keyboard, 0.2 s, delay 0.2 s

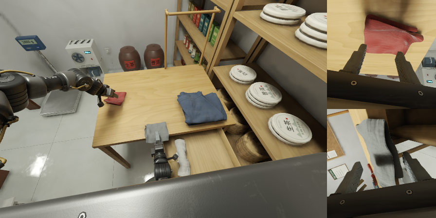R -36 701 282, -15 33 93, 4 94 -33, 76. L -350 614 549, 8 88 46, -99 0 16, 56. Base. Head -9 54. Camera 1503, 0 81 58, 100 0 0

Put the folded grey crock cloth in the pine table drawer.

-
